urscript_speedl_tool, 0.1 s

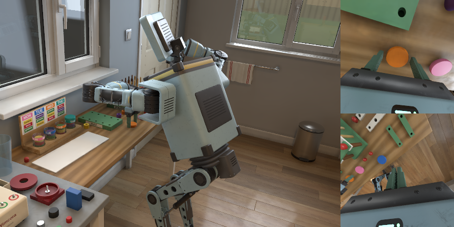R 69 577 2079, 0 100 0, 74 0 67, 3. L -165 813 1716, 1 100 1, 36 -1 93, 73. Base. Camera 832, 3 39 92, 100 -9 0

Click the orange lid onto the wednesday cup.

speedl(in_tool([0.000, 0.000, 0.000, 0.00, 0.00, 0.00]), a=5) # right
rq_move(240) # right
speedl(in_tool([0.000, 0.000, 0.000, 0.00, 0.00, 0.00]), a=5) # left
rq_move(138) # left
set_base([0.000, 0.000, 0.00])
